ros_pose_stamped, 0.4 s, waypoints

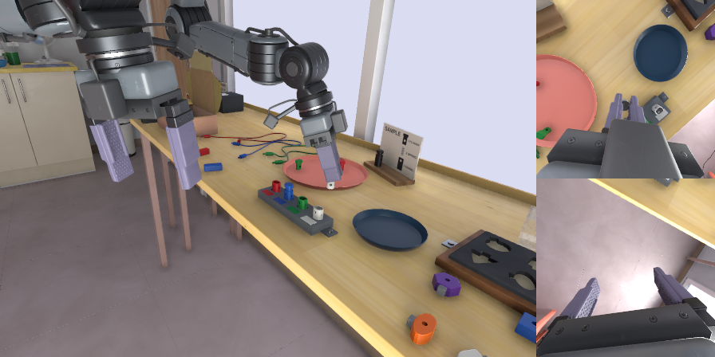R 386 39 164, 2 12 -99, 82 56 8, 94. L 358 380 75, 27 20 -94, 60 -80 0, 14. Base. Camera 752 -43 312, -75 52 -41, 56 83 1
right_pose: {position: {x: 0.3857, y: 0.0392, z: 0.1638}, orientation: {x: -0.463, y: -0.884, z: -0.058, w: 0.019}}
right_gripper: {position: 0.0940}
left_pose: {position: {x: 0.3577, y: 0.3800, z: 0.0748}, orientation: {x: -0.935, y: -0.311, z: -0.163, w: 0.055}}
left_gripper: {position: 0.0143}
base: {forward: 0.0000, left: 0.0000, turn_left: 0.000}

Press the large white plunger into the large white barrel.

right_pose: {position: {x: 0.3856, y: 0.0391, z: 0.1638}, orientation: {x: -0.463, y: -0.884, z: -0.058, w: 0.019}}
left_pose: {position: {x: 0.3789, y: 0.3438, z: 0.0805}, orientation: {x: -0.982, y: -0.084, z: -0.171, w: 0.016}}
left_gripper: {position: 0.0002}
base: {forward: -0.0001, left: 0.0001, turn_left: 0.000}
